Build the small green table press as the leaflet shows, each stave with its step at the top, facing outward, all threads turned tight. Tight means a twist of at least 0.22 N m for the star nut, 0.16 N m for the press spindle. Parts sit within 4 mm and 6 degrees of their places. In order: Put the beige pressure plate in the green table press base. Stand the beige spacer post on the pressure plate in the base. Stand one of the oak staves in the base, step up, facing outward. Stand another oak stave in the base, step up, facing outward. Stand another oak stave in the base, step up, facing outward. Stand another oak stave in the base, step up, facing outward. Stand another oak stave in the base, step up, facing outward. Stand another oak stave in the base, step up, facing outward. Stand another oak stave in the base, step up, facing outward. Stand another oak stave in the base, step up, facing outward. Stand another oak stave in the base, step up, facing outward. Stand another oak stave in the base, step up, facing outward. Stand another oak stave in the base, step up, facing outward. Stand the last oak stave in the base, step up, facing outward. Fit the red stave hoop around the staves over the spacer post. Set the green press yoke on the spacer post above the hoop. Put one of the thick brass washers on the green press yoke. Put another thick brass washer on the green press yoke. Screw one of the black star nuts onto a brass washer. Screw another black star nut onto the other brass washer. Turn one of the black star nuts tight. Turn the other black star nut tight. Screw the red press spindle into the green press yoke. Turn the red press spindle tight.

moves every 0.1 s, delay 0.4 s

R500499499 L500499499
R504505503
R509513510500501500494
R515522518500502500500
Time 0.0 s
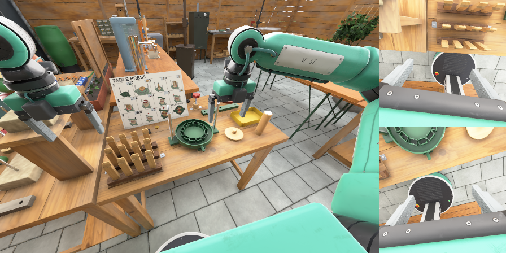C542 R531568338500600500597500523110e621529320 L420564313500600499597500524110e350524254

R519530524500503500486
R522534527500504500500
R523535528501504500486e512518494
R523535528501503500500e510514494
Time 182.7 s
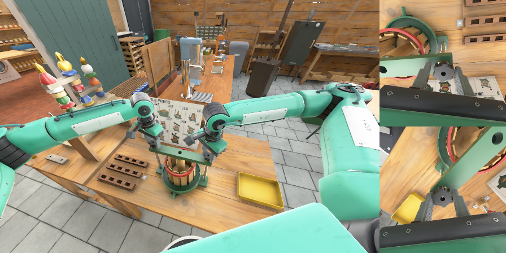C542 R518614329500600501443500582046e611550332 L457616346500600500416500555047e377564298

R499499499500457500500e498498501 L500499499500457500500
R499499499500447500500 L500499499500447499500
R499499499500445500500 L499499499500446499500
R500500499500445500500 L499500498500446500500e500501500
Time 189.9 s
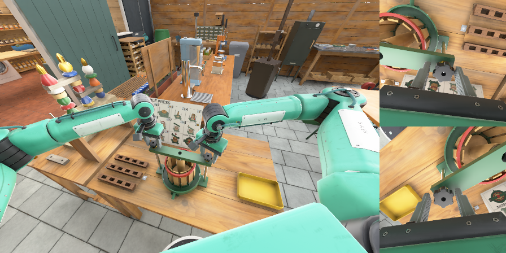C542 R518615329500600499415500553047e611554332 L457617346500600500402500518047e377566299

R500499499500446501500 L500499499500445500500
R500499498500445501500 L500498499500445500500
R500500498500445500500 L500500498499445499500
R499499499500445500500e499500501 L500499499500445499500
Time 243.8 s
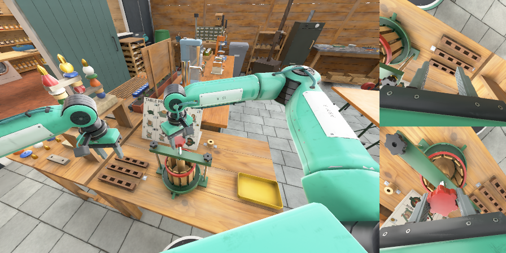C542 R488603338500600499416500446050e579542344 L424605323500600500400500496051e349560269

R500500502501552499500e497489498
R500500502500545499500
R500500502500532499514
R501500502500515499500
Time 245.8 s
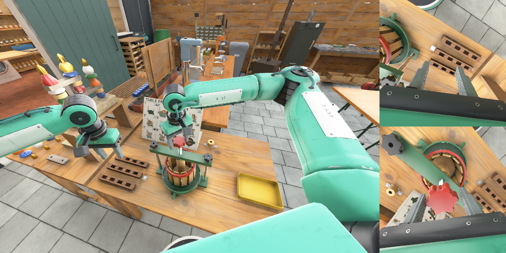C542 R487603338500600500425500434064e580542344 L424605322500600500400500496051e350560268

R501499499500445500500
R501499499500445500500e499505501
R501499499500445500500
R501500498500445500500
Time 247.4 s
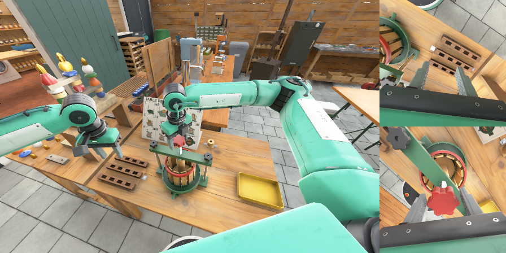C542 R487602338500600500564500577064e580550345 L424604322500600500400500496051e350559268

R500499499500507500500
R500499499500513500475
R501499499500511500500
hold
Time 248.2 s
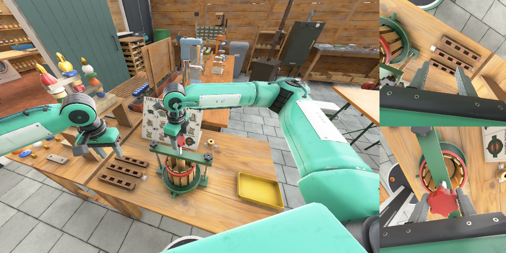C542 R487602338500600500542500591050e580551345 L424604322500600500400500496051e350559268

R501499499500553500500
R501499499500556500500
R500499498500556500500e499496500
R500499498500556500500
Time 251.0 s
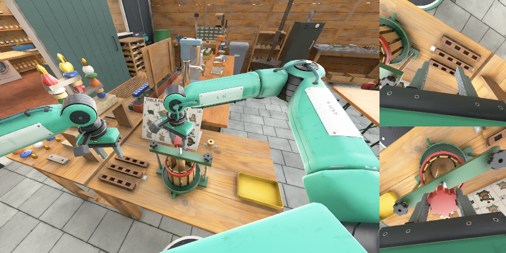C542 R487604338500600500421500562050e579538344 L424604323500600500400500496051e349560269

hold
R500499503500502500518
hold
hold
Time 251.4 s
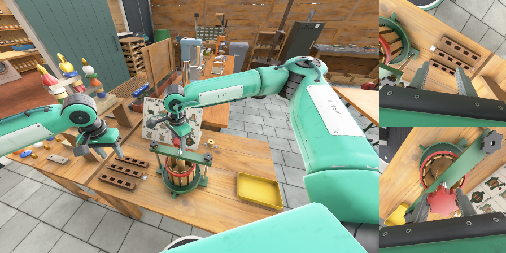C542 R487603338500600500438500579050e579536343 L424604323500600500400500496051e350560269

hold
R502493497
R501483498
R505479500
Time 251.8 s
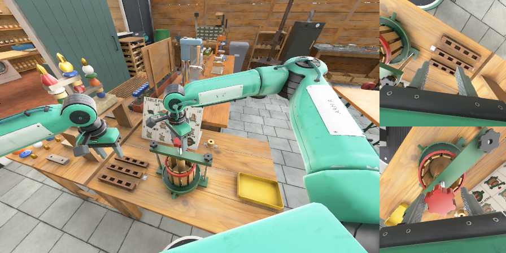C542 R487603338500600500439500580068e579536343 L424605322500600500400500496051e350560268

R513483502
R526488504
R538491507
R547493508
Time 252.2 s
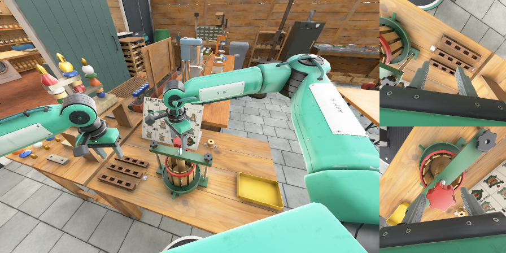C542 R487599338500600500440500580068e579534342 L424604322500600500400500496051e350560268

R550494509
R550496510
R550499510
R548501510e539507477
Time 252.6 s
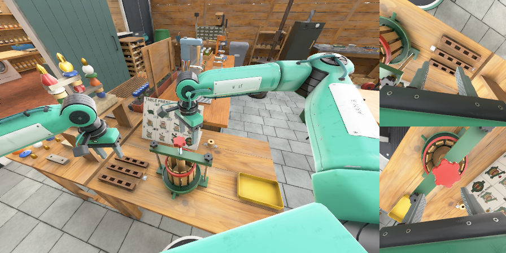C542 R499594341500600500440500580068e590533339 L425604322500600500400500496051e350560268

R545501509
R537499507
R526499504
R514499502
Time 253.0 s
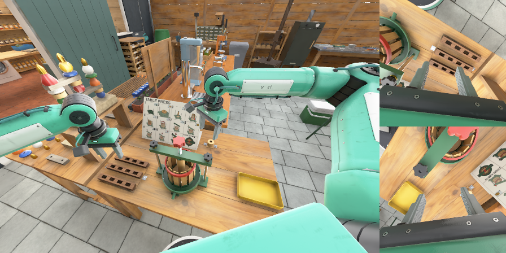C542 R521593345499600500440500580068e610536330 L424604322500600500400500496051e349560268

R505499501
hold
hold
hold
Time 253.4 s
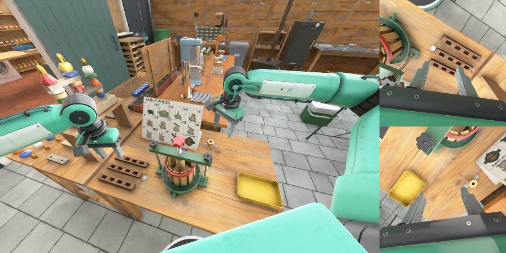C542 R535594348499600500440500580068e623539321 L424604322500600500400500496051e349560268

hold
hold
R499499498
hold
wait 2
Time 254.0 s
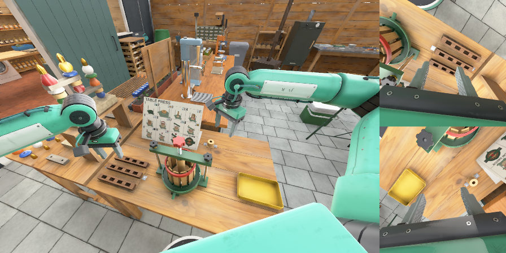C542 R535594349500600500440500580068e624540320 L424604322500600500400500496051e349560268

hold
hold
hold
hold
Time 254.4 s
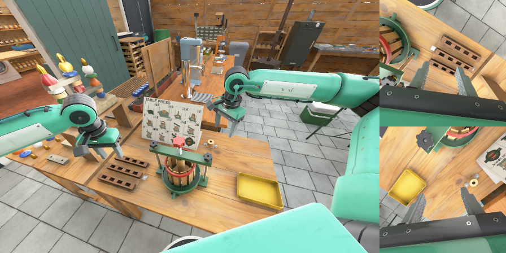C542 R535594349500600500440500580068e624539321 L424604322500600500400500496051e349560268

hold
hold
hold
hold
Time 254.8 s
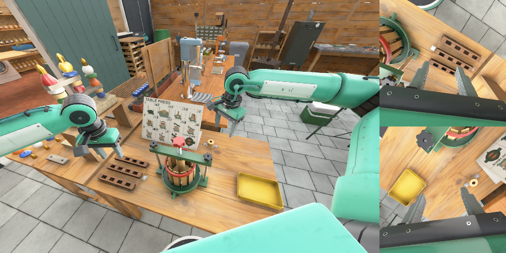C542 R535594349500600500440500580068e624539321 L424604322500600500400500496051e349560268

hold
hold
hold
hold
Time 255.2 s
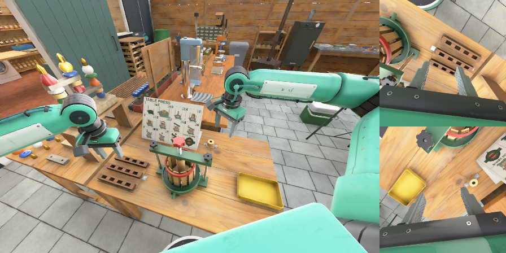C542 R535594349500600500440500580068e624539320 L424604322500600500400500496051e349560268

done
